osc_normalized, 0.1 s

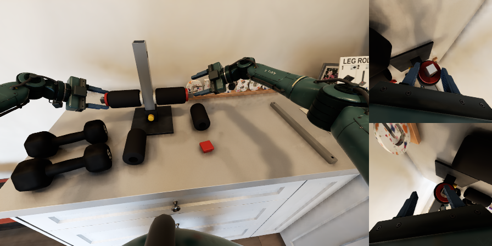R 700 -129 148, 36 82 -45, -76 -2 -64, 66. L 668 242 126, 45 -71 -55, 76 -1 65, 52. Base. Head -7 40. Camera 114 -10 442, 76 -9 -64, -12 -99 0

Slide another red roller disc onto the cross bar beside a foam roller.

[0.000, 0.000, 0.000, 0.000, 0.000, 0.000, -0.20, 0.002, -0.008, 0.000, 0.000, 0.000, 0.000, 0.23, 0.000, 0.000, 0.000, 0.000, 0.000]
